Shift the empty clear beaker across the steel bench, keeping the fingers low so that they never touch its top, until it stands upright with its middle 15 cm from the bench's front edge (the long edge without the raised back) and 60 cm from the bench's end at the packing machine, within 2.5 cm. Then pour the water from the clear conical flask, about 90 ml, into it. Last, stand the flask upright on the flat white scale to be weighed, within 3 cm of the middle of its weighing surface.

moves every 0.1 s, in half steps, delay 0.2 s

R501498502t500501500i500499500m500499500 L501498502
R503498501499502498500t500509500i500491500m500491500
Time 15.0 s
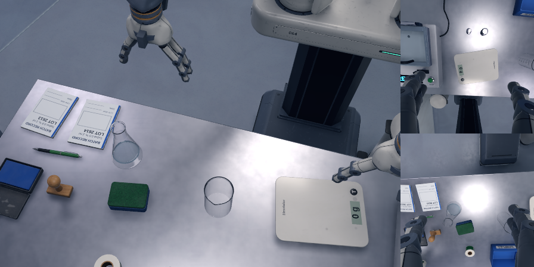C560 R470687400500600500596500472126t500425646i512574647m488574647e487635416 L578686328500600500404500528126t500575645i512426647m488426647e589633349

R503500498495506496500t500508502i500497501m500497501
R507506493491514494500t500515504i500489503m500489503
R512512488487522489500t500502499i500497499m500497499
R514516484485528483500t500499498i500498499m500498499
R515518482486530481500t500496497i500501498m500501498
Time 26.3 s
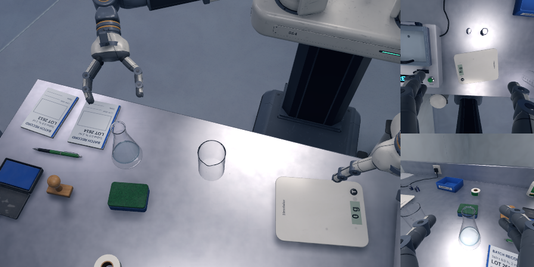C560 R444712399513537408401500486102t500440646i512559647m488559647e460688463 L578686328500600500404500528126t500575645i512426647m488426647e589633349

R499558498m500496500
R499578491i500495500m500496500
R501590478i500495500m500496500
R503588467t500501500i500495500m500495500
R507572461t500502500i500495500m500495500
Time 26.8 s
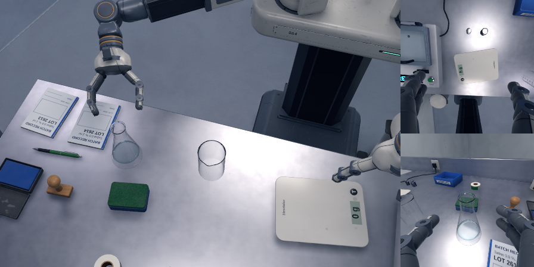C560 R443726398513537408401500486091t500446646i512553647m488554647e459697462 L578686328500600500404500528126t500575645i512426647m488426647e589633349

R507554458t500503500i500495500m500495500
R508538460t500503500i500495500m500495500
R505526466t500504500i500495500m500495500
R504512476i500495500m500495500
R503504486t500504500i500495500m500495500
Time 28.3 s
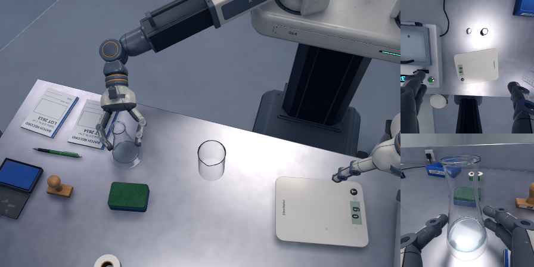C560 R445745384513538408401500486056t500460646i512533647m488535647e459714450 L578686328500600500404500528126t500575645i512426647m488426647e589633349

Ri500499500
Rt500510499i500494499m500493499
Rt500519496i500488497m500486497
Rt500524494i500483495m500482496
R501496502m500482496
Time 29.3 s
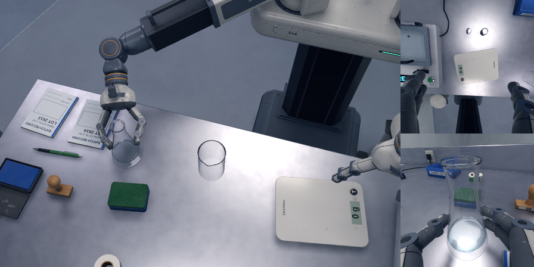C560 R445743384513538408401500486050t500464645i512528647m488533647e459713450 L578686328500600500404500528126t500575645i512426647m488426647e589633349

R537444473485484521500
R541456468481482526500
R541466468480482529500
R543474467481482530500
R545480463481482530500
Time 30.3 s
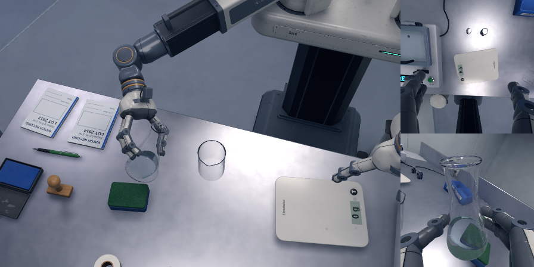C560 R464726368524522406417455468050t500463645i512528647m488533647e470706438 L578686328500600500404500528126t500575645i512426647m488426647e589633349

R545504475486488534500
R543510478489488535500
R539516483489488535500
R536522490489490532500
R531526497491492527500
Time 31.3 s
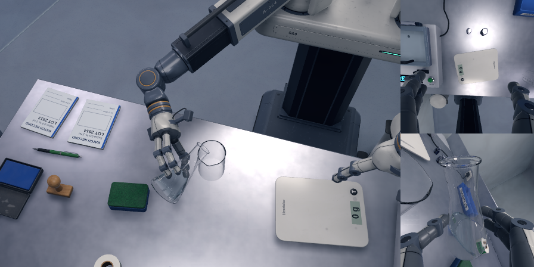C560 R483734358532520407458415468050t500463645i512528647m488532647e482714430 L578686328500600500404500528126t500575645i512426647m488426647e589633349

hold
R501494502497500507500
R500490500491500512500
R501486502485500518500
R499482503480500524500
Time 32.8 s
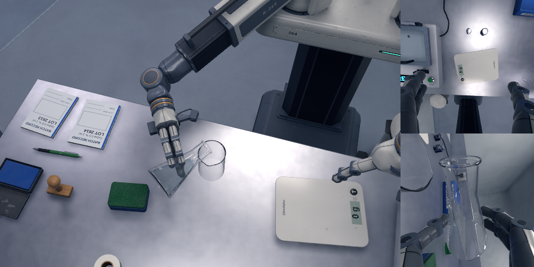C560 R483728359527504404491401493050t500463645i512528647m488532647e485716432 L578686328500600501404500528126t500575645i512426647m488426647e589633349

R501492502494500506500
R504492502495500508500
R504492502495500508500
R504492502494500506500
R502492503494500506500
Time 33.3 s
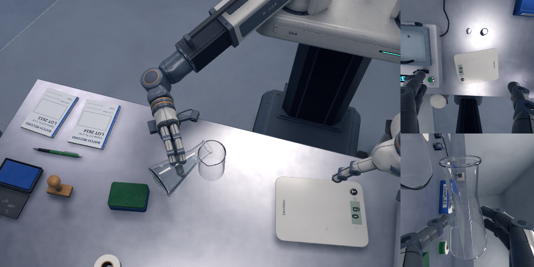C560 R483726359527502404498400498050t500463645i512528647m488532647e485717432 L578686328500600500404500528126t500575645i512426647m488426647e589633349

R502490503495500508500
R504490502494500509500
R504490502493500507500
R504492502494500506500
R503492505495500508500
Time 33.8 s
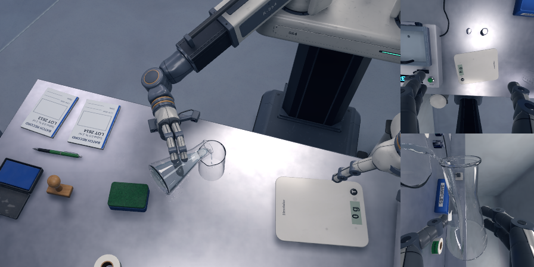C560 R484725359527498404504400503050t500463645i512528647m488532647e485717433 L578686328500600500404500528126t500575645i512426647m488426647e589633349

R505490504495500508500
R505490504494500506500
R504490502494500506500
R502492503494500506500
R505490504495500508500
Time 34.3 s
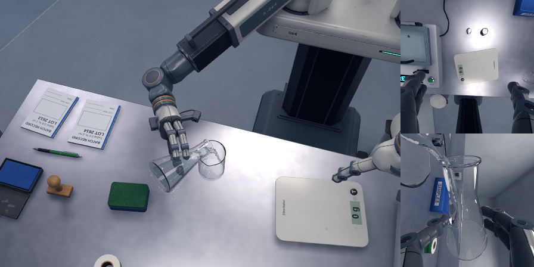C560 R484723360527495404509401507050t500463645i512528647m488532647e486717433 L578686328500600500404500528126t500575645i512426647m488426647e589633349

R505490504494500509500
R505490504492500510500
R505490504492500510500
R506488506492500510500
R506488506491500512500
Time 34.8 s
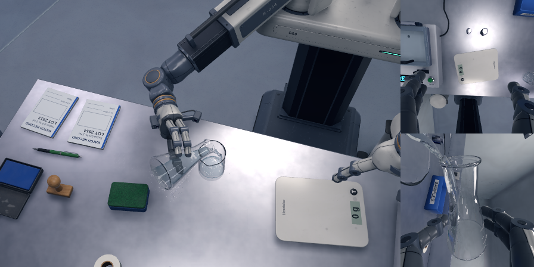C560 R485722360528492404516402512050t500463645i512528647m488532647e486718433 L578686328500600500404500528126t500575645i512426647m488426647e589633349

R507486507489500513500
R509486506488500515500
R509486506488500515500
R509486506489500513500
R506488506492500510500
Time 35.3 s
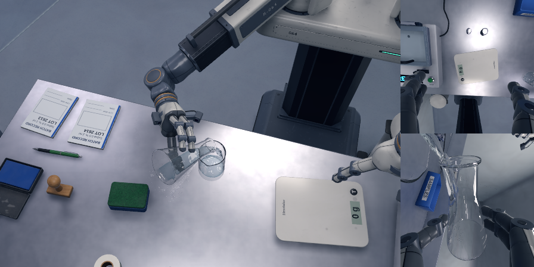C560 R487719362529487405528407522050t500463645i512528647m488532647e487718434 L578686328500600500404500528126t500575645i512426647m488426647e589633349

R505492504495500508500
R504494502496500505500
hold
hold
hold
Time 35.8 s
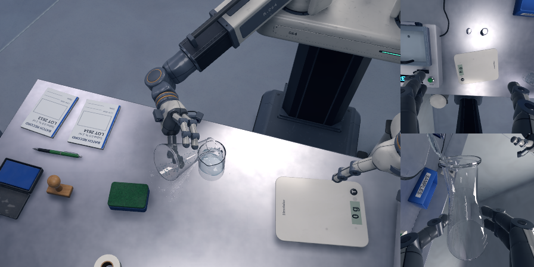C560 R488717362530484406535410527050t500463645i512528647m488532647e487718434 L578686328500600500404500528126t500575645i512426647m488426647e589633349

hold
R502494503504500495500
R502492503510500489500
R504490502515500482500
R507488500519500474500
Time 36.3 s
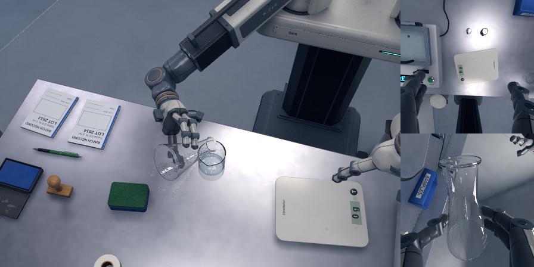C560 R488717362530484406533409526050t500463645i512528647m488532647e488718434 L578686328500600500404500528126t500575645i512426647m488426647e589633349

R511484498523500472500
R515482498524500471500
R520482497524500471500
R526482496525500473500
R532482495527500474500
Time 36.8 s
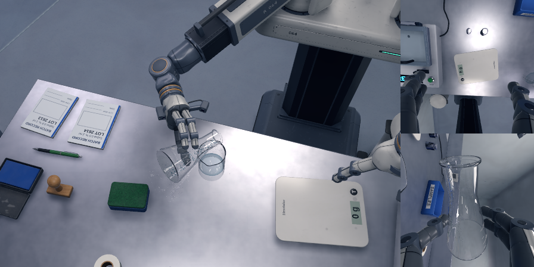C560 R490715362527497404509401506050t500463645i512528647m488532647e491710435 L578686328500600500404500528126t500575645i512426647m488426647e589633349

R536482494527500474500
R542482493527498474500
R549484491527498474500
R554486488528498473500
R558488488528498473500
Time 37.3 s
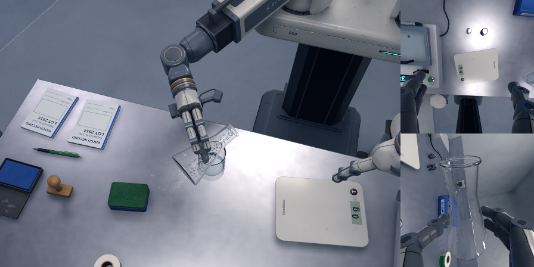C560 R499711360529514405485403482050t500463645i512528647m488532647e498699435 L578686328500600500404500528126t500575645i512426647m488426647e589633349

R562490486527496474500
R566490485525496473500
R569492483525496473500
R572496484528496473500
R572500484528496473500
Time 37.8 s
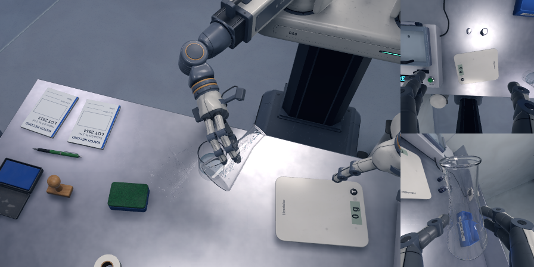C560 R513709356536528411465415460050t500463645i512528647m488532647e508690429 L578686328500600500404500528126t500575645i512426647m488426647e589633349

R572502484525496473500
R572504484525494473500
R572508484525494473500
R569512483525494473500
R568516484525494473500
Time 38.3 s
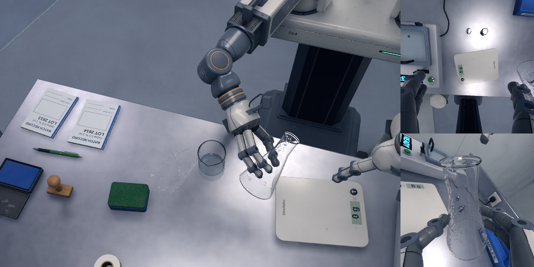C560 R534711351548539422448441438050t500463645i512528647m488532647e517686421 L578686328500600500404500528126t500575645i512426647m488426647e589633349

R562518486525494473500
R557522486524494471500
R554526488523494472500
R549530489523494472500
R546536491524494471500
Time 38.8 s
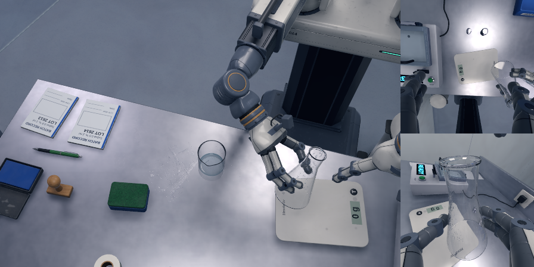C560 R551717347563542434440473425050t500463645i512528647m488533647e523688411 L578686328500600500404500528126t500575645i512426647m488426647e589633349

R541544491523496472500
R537556491515498482500
R531562493505498492500
R520556497
R510542501500500500500
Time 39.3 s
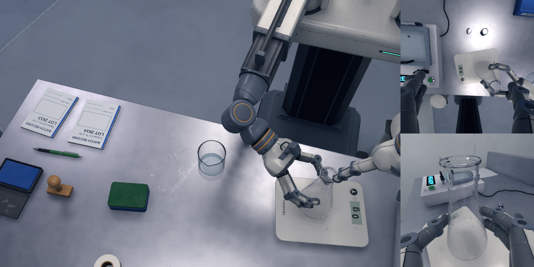C560 R562728344573538444439499421050t500463645i512528647m488533647e526700402 L578686328500600500404500528126t500575645i512426647m488426647e589633349

R504528502
R501518502
R501510502
R501504502
hold
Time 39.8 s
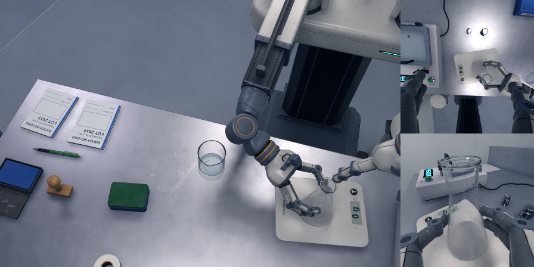C560 R565739344574537444440500420050t500463645i512528647m488533647e528709400 L578686328500600500404500528126t500575645i512426647m488426647e589633349

hold
R499498503
hold
Rm500482495
Rt500511498i500492498m500491498
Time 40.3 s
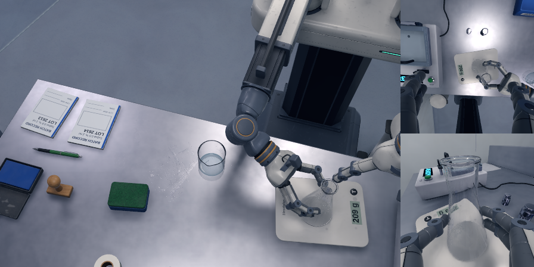C560 R565740344574538444440500420050t500463645i512528647m488533647e528710400 L578686328500600500404500528126t500575645i512426647m488426647e589633349

R499498503t500499500i500501500m500500501
Rt500498500i500502500m500502500
R499498503t500497500i500503500m500503500
Rt500497500i500503500m500504500
Rt500492500i500513500m500509500
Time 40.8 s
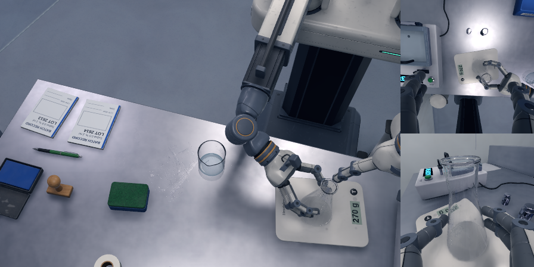C560 R565740344574538444440500420054t500461645i512530647m488534647e528710400 L578686328500600501404500528126t500575645i512426647m488426647e589633349

R496494505t500486500i500519500m500514500
R492492510t500490500
R479484520t500496500
R464472529
R453456538
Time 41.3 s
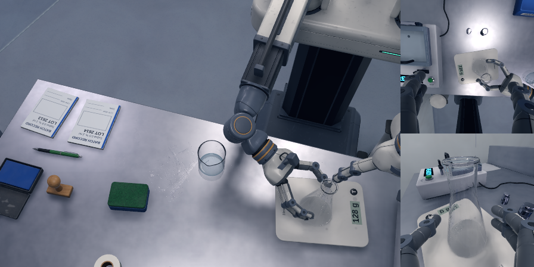C560 R563739345574538444440500420083t500448646i512548647m488548647e527710401 L578686328500600501404500528126t500575645i512426647m488426647e589633349

R446442545
R449428543
R455418537
R462420530
R467430527
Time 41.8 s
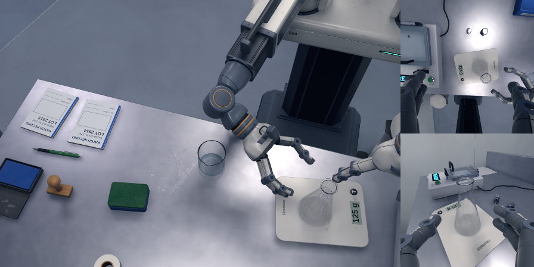C560 R550725355574538444439500420084t500449646i512550647m488549647e518700410 L578686328500600501404500528126t500575645i512426647m488426647e589633349

R474452523
R479476520
R487492513
hold
hold
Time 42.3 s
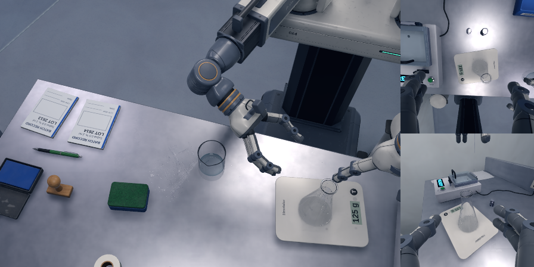C560 R542713361574538444439500420084t500449646i512550647m488550647e512688415 L578686328500600501404500528126t500575645i512426647m488426647e589633349

R501498502
hold
hold
hold
hold
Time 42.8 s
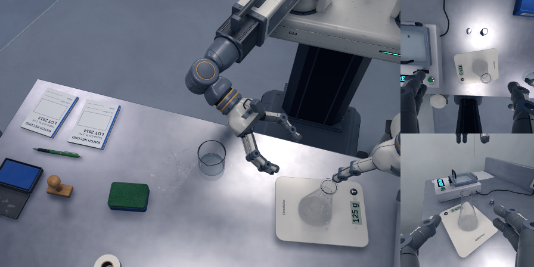C560 R542713361574537444440500420084t500449646i512550647m488550647e511688416 L578686328500600500404500528126t500575645i512426647m488426647e589633349

hold
hold
hold
hold
hold
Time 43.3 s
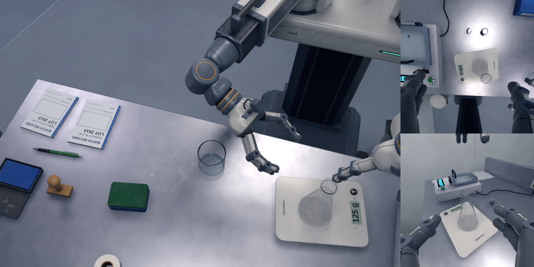C560 R542713361574537444440500420084t500449646i512550647m488550647e511688416 L578686328500600500404500528126t500575645i512426647m488426647e589633349

hold
hold
hold
hold
hold
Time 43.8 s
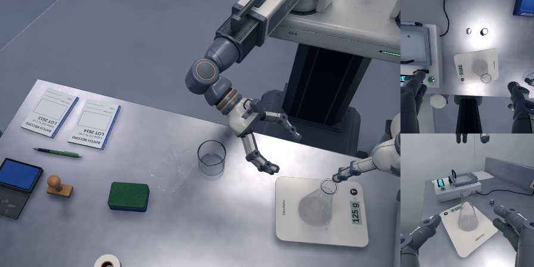C560 R542713361574537444440500420084t500449646i512550647m488550647e511688416 L578686328500600500404500528126t500575645i512426647m488426647e589633349

done
